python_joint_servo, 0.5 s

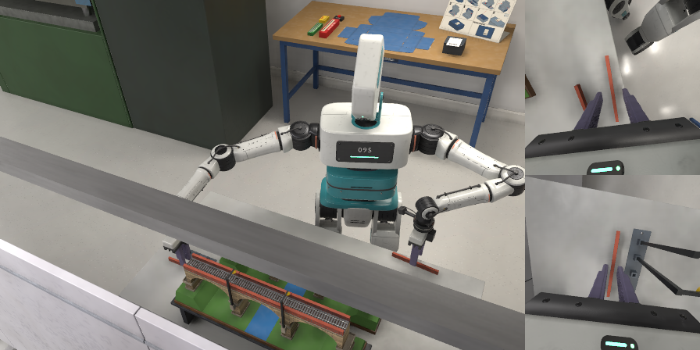R joints 70 72 -77 50 -91 81 86, 426 -663 46, 0 0 -100, -94 33 0, 21. L joints 83 56 -99 129 77 -81 -41, 333 208 45, 0 0 -100, -90 44 0, 48. Torso joints 358. Base. Camera 1521 -84 1444, -75 -16 -64, -15 99 -8
right.servo_j([1.227, 1.256, -1.346, 0.867, -1.582, 1.422, 1.505])
right.gripper.move(0.021)
left.servo_j([1.447, 0.981, -1.735, 2.259, 1.349, -1.409, -0.721])
left.gripper.move(0.048)
torso.move(0.358)
base.move(0.000, 0.000, 0.000)

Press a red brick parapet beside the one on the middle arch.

right.servo_j([1.193, 1.242, -1.349, 0.847, -1.568, 1.390, 1.494])
left.gripper.move(0.021)
